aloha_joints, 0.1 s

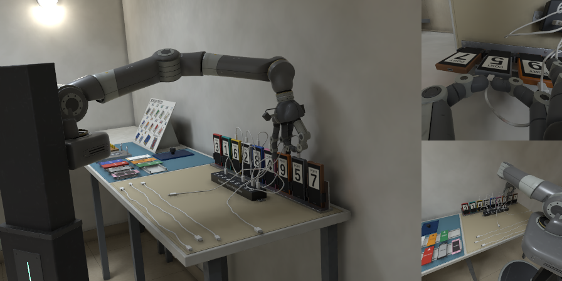R joints 23 75 -71 61 -95 -84 72, 478 -614 177, -7 -20 -98, 58 79 -20, 3, tips 0 -17 160, 30 96 176, 0 9 160, -30 96 176. Torso joints 869. Base. Camera -991 -1081 537, 86 47 -19, 46 -88 -7
[0.400, 1.302, -1.232, 1.067, -1.664, -1.465, 1.259, 0.02, 0.000, -0.017, 0.160, 0.030, 0.096, 0.176, 0.000, 0.009, 0.160, -0.030, 0.096, 0.176, 0.869, 0.000, 0.000, 0.000]

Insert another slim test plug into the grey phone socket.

[0.398, 1.292, -1.231, 1.076, -1.660, -1.469, 1.253, 0.05, 0.000, -0.020, 0.158, 0.030, 0.118, 0.162, 0.000, 0.017, 0.159, -0.030, 0.118, 0.163, 0.869, 0.000, 0.000, 0.000]
